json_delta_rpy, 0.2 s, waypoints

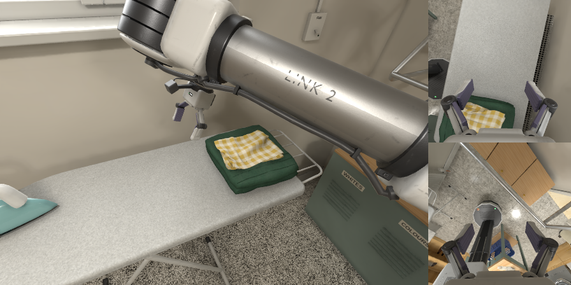R 563 -247 1330, 0 0 -100, 0 -100 0, 96. L 351 703 1056, -35 24 -91, 57 82 0, 96. Camera -124 451 1461, 72 24 -64, 35 -94 4

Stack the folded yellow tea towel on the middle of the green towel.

{"done": true}
